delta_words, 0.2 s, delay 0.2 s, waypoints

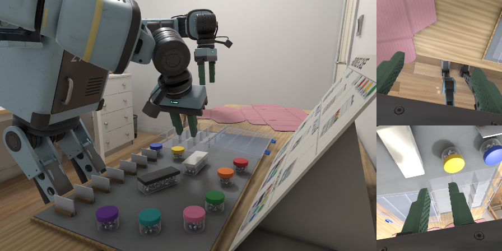R -4 174 601, 15 87 47, -93 -3 36, 26. L 74 95 1018, 5 100 -2, -44 0 -90, 90. Base. Camera 265, 0 26 97, 100 0 0

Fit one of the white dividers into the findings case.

R left 17 down 1 away 2 tipnear 7 ccw 14 tipright 4 L down 1 near 1 B500500500
